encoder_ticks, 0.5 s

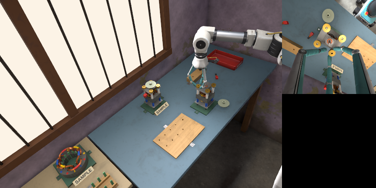R joints 102 53 -93 80 -87 95 115, 600 -301 172, 1 -1 -100, -5 100 -1, 26, tips 0 -16 199, 19 13 200, -16 12 199. Torso joints 312. Base. Camera 95 497 1004, 59 -43 -68, -69 -71 -15
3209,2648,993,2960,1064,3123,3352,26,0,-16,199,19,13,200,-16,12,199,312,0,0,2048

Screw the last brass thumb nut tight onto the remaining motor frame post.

3201,2617,1003,2953,1066,3127,3240,14,0,-16,198,17,6,199,-15,11,199,312,0,0,2048
